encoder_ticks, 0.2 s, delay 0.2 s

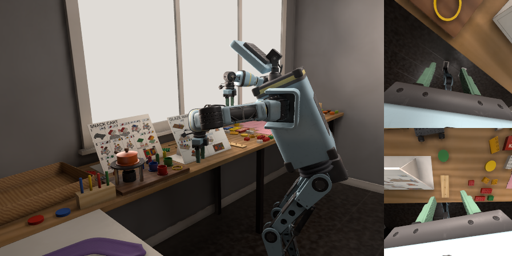R joints 130 65 -89 109 -79 102 -124, 450 -352 272, 0 0 -100, -20 -98 0, 59. L joints 114 50 -104 114 85 -77 65, 449 233 79, 0 -1 -100, 1 -100 1, 58. Torso joints 430. Base. Camera -103 1594 584, 39 -89 -22, -92 -39 -4
3525,2792,1035,3283,1155,3212,636,59,3348,2621,867,3341,3014,1170,2782,58,430,0,0,2048

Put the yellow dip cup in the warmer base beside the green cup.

3524,2792,1035,3283,1154,3212,636,59,3348,2621,867,3341,3014,1170,2783,58,430,-32,-68,2048
